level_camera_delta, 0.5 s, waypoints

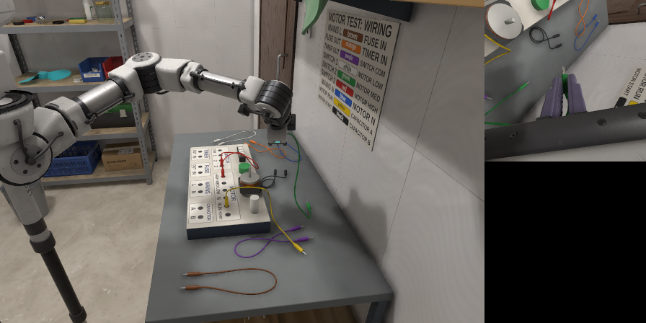R 102 376 801, 16 71 69, 6 -70 71, 9. Base. Camera 636, -1 50 87, 100 1 0

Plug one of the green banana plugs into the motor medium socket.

R423490530477447447491
